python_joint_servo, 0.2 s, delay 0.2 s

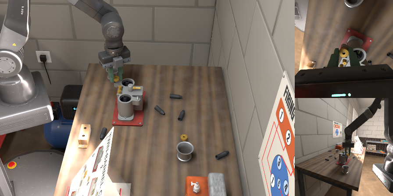R joints 12 28 104 -1 48 74, 430 -149 112, 0 -1 -100, 100 8 0, 24. Torso joints 482. Base. Camera 116 -1260 1028, 28 69 -67, 93 -37 0
arm.servo_j([0.213, 0.493, 1.818, -0.014, 0.830, 1.291])
arm.gripper.move(0.024)
torso.move(0.482)
base.move(0.000, 0.000, 0.000)

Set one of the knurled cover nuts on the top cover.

arm.servo_j([0.215, 0.493, 1.821, -0.013, 0.827, 2.137])
arm.gripper.move(0.000)
